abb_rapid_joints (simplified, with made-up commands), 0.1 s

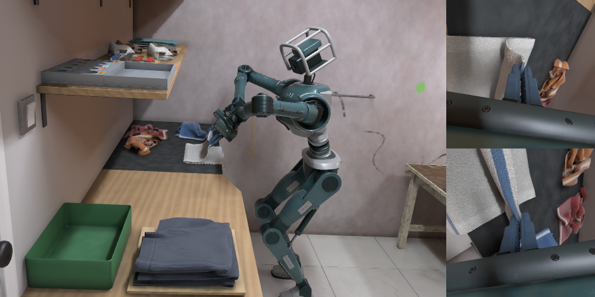R joints 109 34 -120 124 -134 68 13, 491 -116 900, 68 2 -74, 74 1 68, 4. L joints 105 37 -116 123 45 -71 10, 494 123 901, 68 0 -74, 74 1 68, 4. Torso joints 326. Base. Camera 550 2083 1516, -6 -95 -31, -100 4 6
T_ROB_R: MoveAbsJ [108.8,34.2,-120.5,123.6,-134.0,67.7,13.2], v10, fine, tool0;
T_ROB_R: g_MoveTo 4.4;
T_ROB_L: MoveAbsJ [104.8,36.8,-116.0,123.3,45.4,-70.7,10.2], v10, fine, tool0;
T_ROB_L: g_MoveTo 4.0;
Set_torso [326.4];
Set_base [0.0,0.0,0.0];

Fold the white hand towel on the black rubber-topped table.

T_ROB_R: MoveAbsJ [108.6,34.2,-120.5,123.8,-134.5,68.0,13.6], v10, fine, tool0;
T_ROB_R: g_MoveTo 0.0;
T_ROB_L: MoveAbsJ [104.4,36.8,-116.2,123.7,44.3,-70.9,10.6], v40, fine, tool0;
T_ROB_L: g_MoveTo 0.0;
Set_base [0.1,0.0,0.0];
